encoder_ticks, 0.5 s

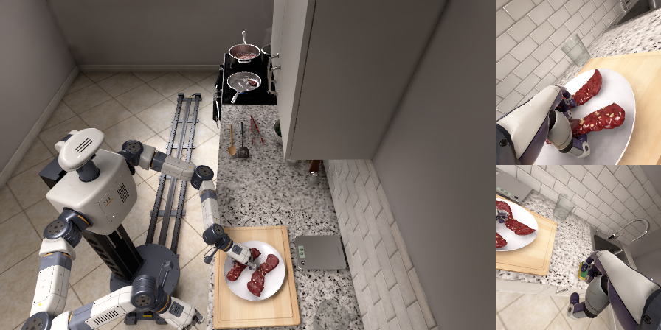R joints 93 58 -77 98 -110 77 -140, 617 -305 229, 0 0 -100, 100 0 0, 29, tips 16 16 107, 16 78 108, 6 43 74, -10 40 66, -21 39 60. L joints 68 14 -76 76 21 -65 65, 712 -1 43, 26 -2 -97, -96 6 -26, 34, tips 15 -12 108, 16 -78 108, 6 -44 75, -10 -40 64, -21 -39 59. Torso joints 733. Base. Camera 898 -511 1333, -22 63 -75, 94 34 1
3109,2712,1177,3162,802,2924,454,29,16,16,107,16,78,108,6,43,74,-10,40,66,-21,39,60,2820,2207,1184,2915,2292,1306,2790,34,15,-12,108,16,-78,108,6,-44,75,-10,-40,64,-21,-39,59,733,0,0,2048

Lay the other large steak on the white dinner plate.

3109,2712,1177,3161,802,2924,453,29,16,16,107,16,78,108,6,44,75,-10,40,65,-21,39,59,2829,2215,1192,2943,2302,1280,2785,30,16,-13,105,16,-78,108,6,-44,75,-10,-41,66,-21,-39,59,733,0,0,2048
